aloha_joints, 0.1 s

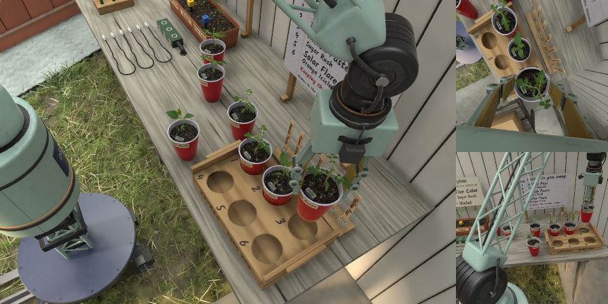R joints 42 40 89 0 52 -100, 651 -569 1044, -1 1 -100, 84 -54 -1, 89. Torso joints 145. Base. Camera 290 -800 1672, 29 52 -80, 87 -48 1
[0.741, 0.698, 1.550, 0.000, 0.907, -1.741, 0.50, 0.145, 0.000, 0.000, 0.000]

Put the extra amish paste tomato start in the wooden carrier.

[0.741, 0.734, 1.594, -0.003, 0.813, -1.738, 0.47, 0.145, 0.000, 0.000, 0.000]
